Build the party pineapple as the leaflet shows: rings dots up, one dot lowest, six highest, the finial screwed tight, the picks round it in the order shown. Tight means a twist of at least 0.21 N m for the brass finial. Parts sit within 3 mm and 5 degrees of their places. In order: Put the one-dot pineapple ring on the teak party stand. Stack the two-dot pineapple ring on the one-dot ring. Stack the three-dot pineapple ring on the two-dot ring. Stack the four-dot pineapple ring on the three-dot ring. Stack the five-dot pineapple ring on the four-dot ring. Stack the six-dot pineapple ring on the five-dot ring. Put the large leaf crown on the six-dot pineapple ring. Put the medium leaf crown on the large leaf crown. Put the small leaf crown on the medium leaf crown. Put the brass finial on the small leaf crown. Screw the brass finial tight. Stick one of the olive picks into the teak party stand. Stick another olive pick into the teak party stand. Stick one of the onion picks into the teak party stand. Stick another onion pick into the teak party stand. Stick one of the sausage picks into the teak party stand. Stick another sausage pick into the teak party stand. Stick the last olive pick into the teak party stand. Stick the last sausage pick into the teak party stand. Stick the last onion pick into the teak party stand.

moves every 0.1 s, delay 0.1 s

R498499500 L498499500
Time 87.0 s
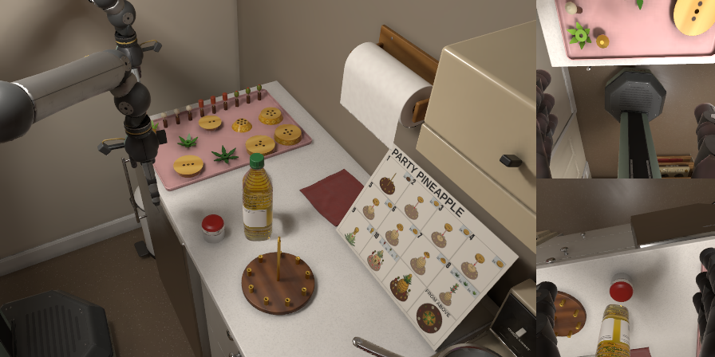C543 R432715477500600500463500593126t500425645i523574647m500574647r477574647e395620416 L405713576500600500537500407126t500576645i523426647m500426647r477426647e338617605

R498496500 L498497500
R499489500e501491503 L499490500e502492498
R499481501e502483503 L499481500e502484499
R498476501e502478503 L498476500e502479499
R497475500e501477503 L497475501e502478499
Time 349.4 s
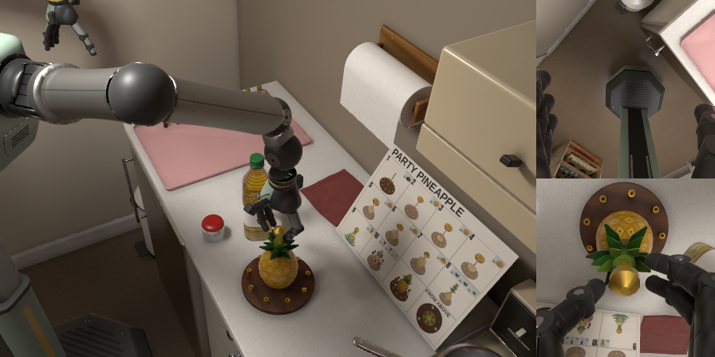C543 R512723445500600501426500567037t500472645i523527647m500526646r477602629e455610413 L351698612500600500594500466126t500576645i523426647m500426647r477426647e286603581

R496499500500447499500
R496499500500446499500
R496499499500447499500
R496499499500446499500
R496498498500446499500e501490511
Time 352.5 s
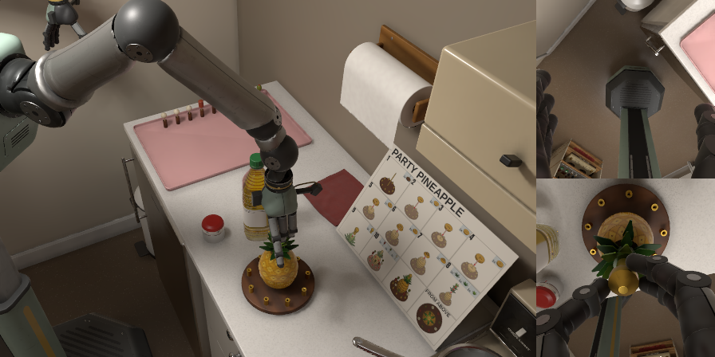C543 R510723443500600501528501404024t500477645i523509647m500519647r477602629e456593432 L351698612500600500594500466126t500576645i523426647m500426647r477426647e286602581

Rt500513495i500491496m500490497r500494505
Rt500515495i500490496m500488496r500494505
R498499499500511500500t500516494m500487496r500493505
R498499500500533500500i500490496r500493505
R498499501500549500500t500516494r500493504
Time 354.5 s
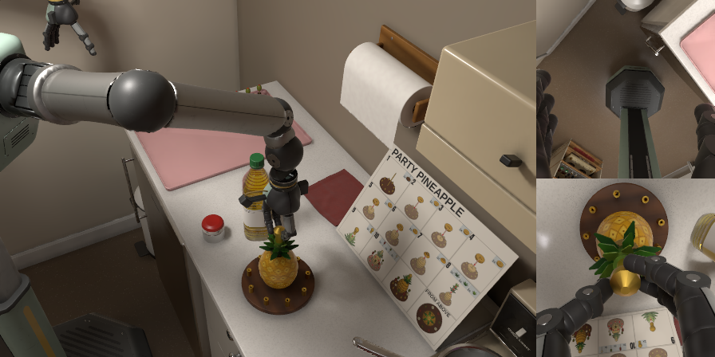C543 R512723444500600501472499596020t500480644i523507646m500519646r477577645e455612412 L351698612500600500594500466126t500576645i523426647m500426647r477426647e286603581

R499499496500554500500t500516494i500490496m500484494e499515491
R499499496500555501500t500518492i500488495m500482493e500516492
R498499496501555501500t500521491i500487494m500480492
R498499496500555501500t500522490i500486493
R498499497500547500500m500479491
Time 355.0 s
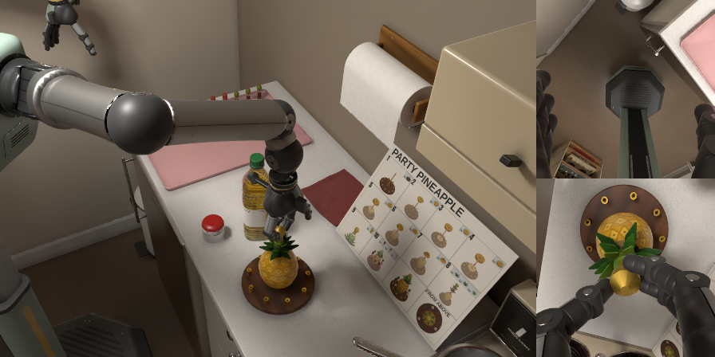C543 R512723443500600501567499574020t500481644i523507646m500518646r477577645e454619407 L351698612500600500594500466126t500576645i523426647m500426647r477426647e286602581

R498499498500531500500
R498499498500522500500
R499499499500497500500
hold
hold
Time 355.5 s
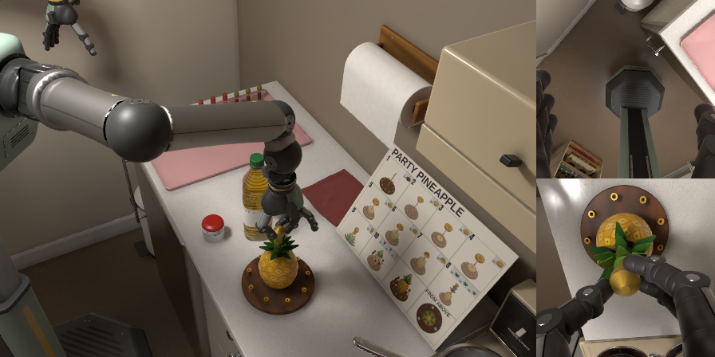C543 R512723443500600501589500546020t500481644i523507646m500518646r477577646e453622405 L351698612500600500594500466126t500576645i523426647m500426647r477426647e286603581

hold
hold
R499499499500507500500
R499499499500516500500
R499499499499520500500
R499499499499520500500
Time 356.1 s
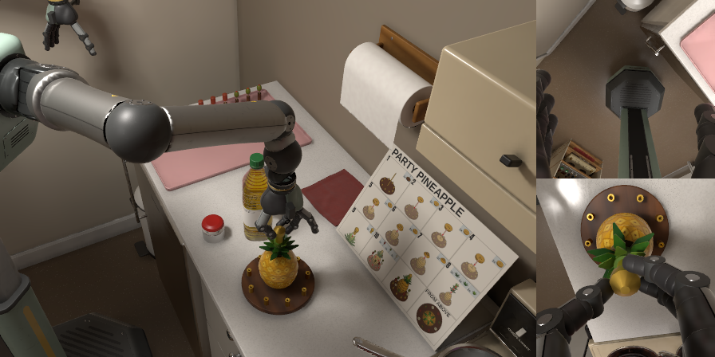C543 R512723443500600501593500536020t500481644i523507645m500518646r477577646e453622405 L351698612500600500594500466126t500576645i523426647m500426647r477426647e286603581

R499499499500520500500
R499499499500520500500i500488494
R499499499500521500500
R499499499500520500500
R499499499500513500500
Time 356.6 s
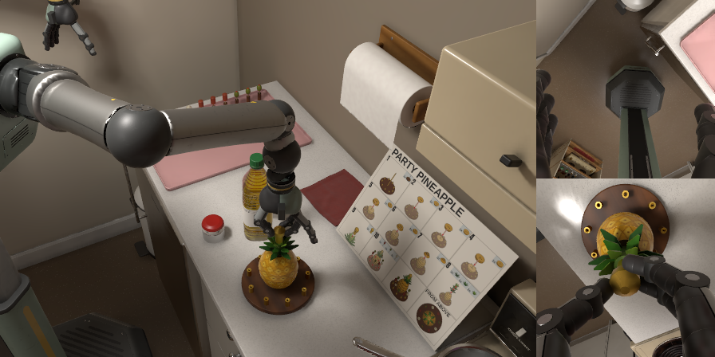C543 R511723443500600500600500500020t500481644i523507645m500518646r477577646e453624405 L351698612500600500594500466126t500576645i523426647m500426647r477426647e286603581

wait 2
Rt500516493i500491496m500484494
Rt500506498i500497499m500494498
Rt500499500i500501500m500501500
hold
Ri500502500m500501500
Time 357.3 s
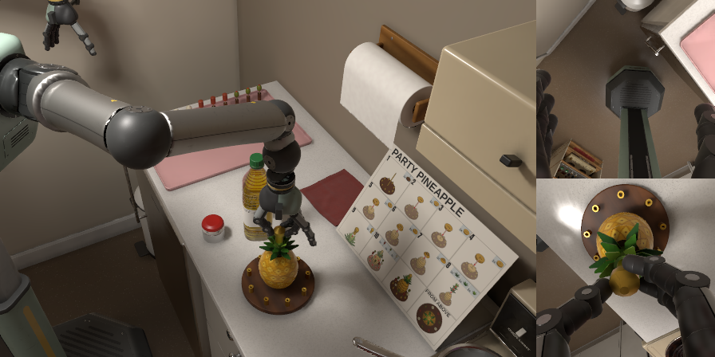C543 R511723443500600500600500493022t500479644i523507645m500519646r477577646e453624404 L351698612500600500594500466126t500576645i523426647m500426647r477426647e286603581

Rt500500499
Rt500498500i500504500m500503500
Rt500494500i500512501m500507500r500508496
R499499498t500489500i500520501m500510500r500514492
Rt500487500i500526500m500510500r500514492
Rt500493500i500515500m500505500r500513491
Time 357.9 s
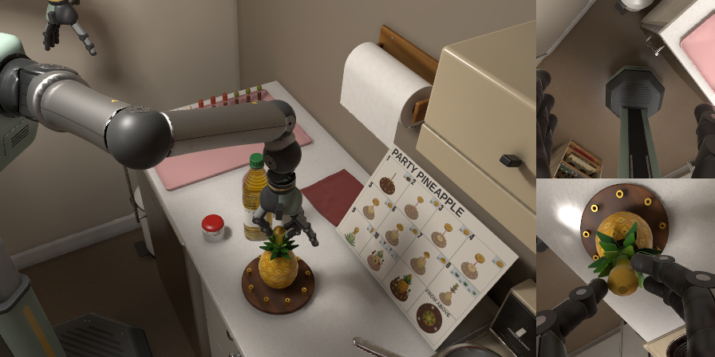C543 R511723442500600500600500492035t500473645i523517646m500526646r477584642e453624404 L351698612500600500594500466126t500576645i523426647m500426647r477426647e286602581

Rt500498500i500506500r500511492
R498497500t500502500r500509493
R498489499i500498500
R498481499r500504497e497486502
R498479499e497479505
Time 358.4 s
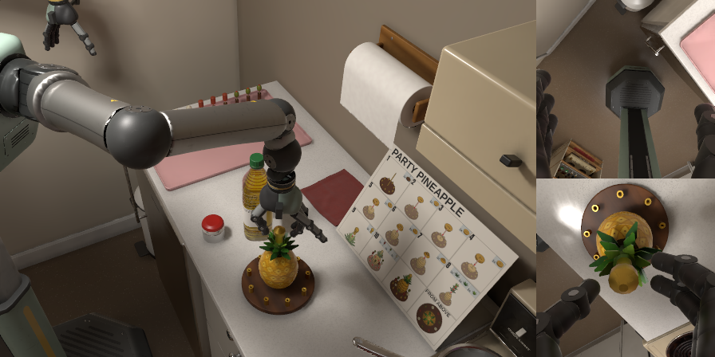C543 R511721443500600500600500492046t500467645i523531646m500531646r477600631e453624404 L351698612500600500594500466126t500576645i523426647m500426647r477426647e286603581

R498482499e498481506
R499489500e499489504
Re500496502
hold
hold
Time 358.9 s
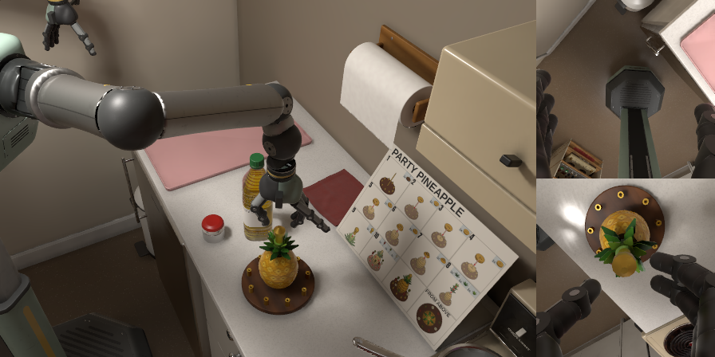C543 R511714443500600500600500492045t500468645i523530646m500531646r477602629e451616406 L351698612500600500594500466126t500576645i523426647m500426647r477426647e286603581

R498499499i500501501
Rt500494503i500511503m500506502
Rt500480505i500533502m500520504
Rt500466502i500552494m500530502
Rt500466499i500556483m500532499
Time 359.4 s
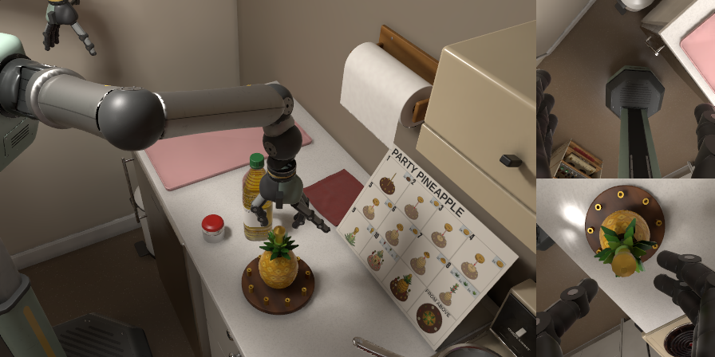C543 R511714442500600500600500492059t500461647i523543649m500538649r477602629e451616406 L351698612500600500594500466126t500576645i523426647m500426647r477426647e286603581

Rt500472496i500535485m500525497
Rt500485497i500514492m500515497
Rt500492497i500510492
Rm500502499
R499498501500499499500t500500499m500499499
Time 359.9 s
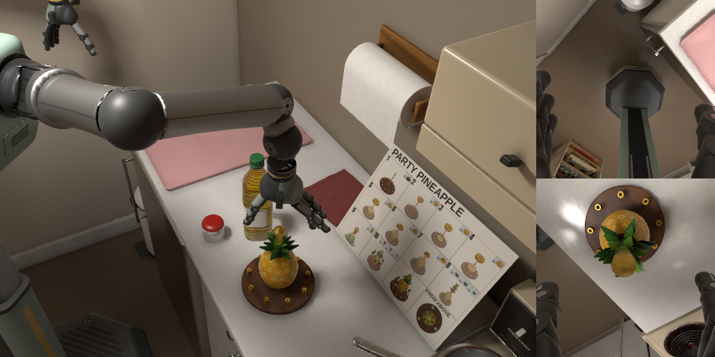C543 R511714442500600500600500492126t500426646i523597634m500573647r477602629e451616406 L351698612500600500594500466126t500576645i523426647m500426647r477426647e286603581

R502496512499494498500t500504500m500495500
R506495524498488496500t500508500m500492500
R509495537497482494500t500510500m500490500
R511494547496477493500t500510499m500490499e520498524
R511496551495475492500t500508499m500490499e521496528
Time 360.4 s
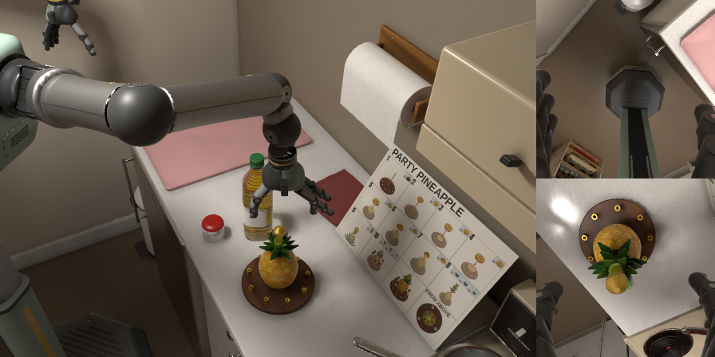C543 R514713452506600498599495509114t500433646i523602629m500565647r477602629e455616410 L351698612500600500594500466126t500576645i523426647m500426647r477426647e286603581

R510498552495473491500t500507500m500490500e522503528
R508501553495472490500t500506500m500490500
R506503552495472489500t500507500m500489500
R504505553495471488500t500507500m500488500
R503507553495470488500t500508499m500488500
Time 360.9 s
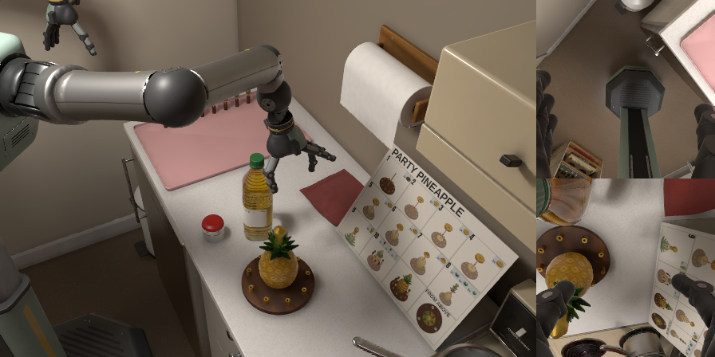C543 R520713478521598495584484552091t500442645i523602629m500551647r477602629e466619424 L351698613500600500594500466126t500576645i523426647m500426647r477426647e286602581

R503509551494470488500t500508499m500488500
R502511552494469487500t500509500m500488500
R500513552494469487500t500509500m500488500
R499514550495469487500t500509500m500488500
R499514551494468487500t500509500m500495500
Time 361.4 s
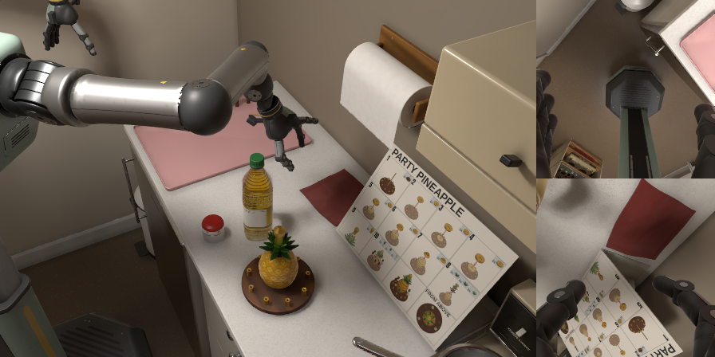C543 R523719510545589505531479593059t500454645i523602629m500531647r477602629e476634437 L351698612500600500594500466126t500576645i523426647m500426647r477426647e286602581

R498514550494469488500t500510500m500495500
R497514551494469489500t500511500
R497515550494468489500t500512500
R495515548493468490500t500502500m500498500
R492515548492468492500t500506499i500499501m500489497r500498502
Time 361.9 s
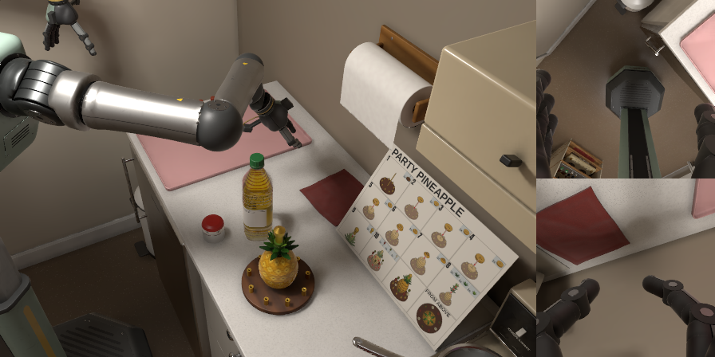C543 R522728539553581525470490595038t500468645i523602629m500523647r477602629e479651447 L351698612500600500594500466126t500576645i523426647m500426647r477426647e286602581

R487513549492471496500t500502500i500500499m500501500r500501500
R483512548492476501500t500505500m500503501e498530539
R481511548491483505500t500502500m500502501
R479509548491488507500t500508498i500500499m500488496r500498501
R476508550491491508500t500502500i500502498m500501500r500501499e488516569
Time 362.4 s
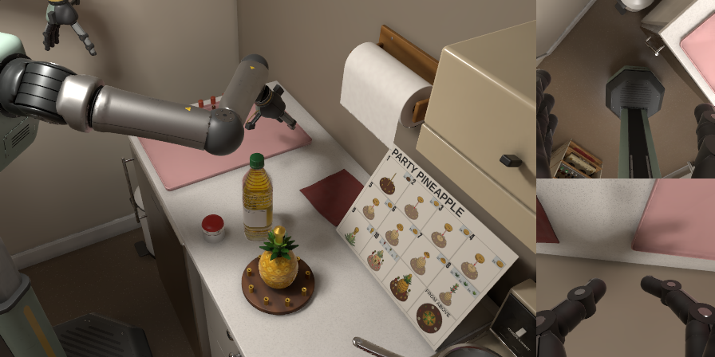C543 R516736565540584536429504570031t500473645i523599632m500522647r477602630e478667465 L351698612500600500594500466126t500576645i523426647m500426647r477426647e286602581

R478506548491493509500i500502498e484505572
R478504547492495509500t500499501i500502498e479498574
R479505541492497509500
R483503534494498507500i500503497
R487501524496499505500
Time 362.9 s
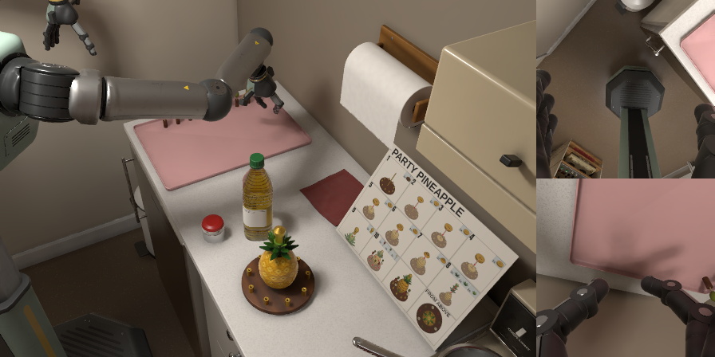C543 R504741591520595525420501560029t500475645i523596635m500522646r477601631e469670502 L351698613500600500594500466126t500576645i523426647m500426647r477426647e286602581

R493500510497500502500i500505496r500502498
R496499502
R498499498500500500500i500504497
Ri500504496
Ri500504497
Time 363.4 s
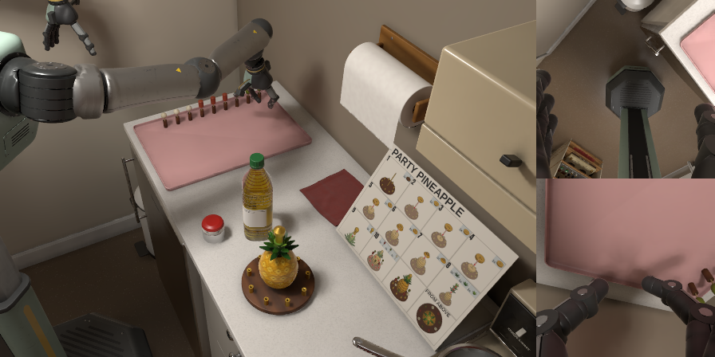C543 R500741599516597521419501559030t500475645i523599633m500522647r477601631e462666515 L351698612500600500594500466126t500576645i523426647m500426647r477426647e286602581

hold
B504502500
B511506499
B520511498
B528516497
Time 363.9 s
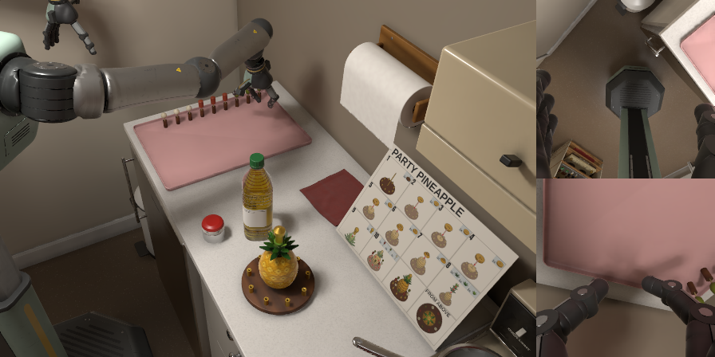C543 R500741600515597521419500559030t500475645i523602629m500522647r477601631e462666517 L351698614500600500594500466126t500576645i523426647m500426647r477426647e286602583

B535520497
B541523497
B544525497
B546526496
B546526496
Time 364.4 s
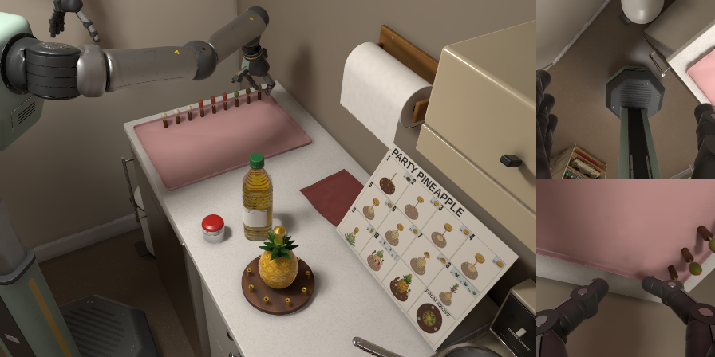C543 R498742621516597520420500560030t500475645i523602629m500522647r477601631e458666538 L349699637500600499594500465126t500576645i523426647m500426647r477426647e283602605

B544524496
B542523497
B537521497
B531518497
B524514498
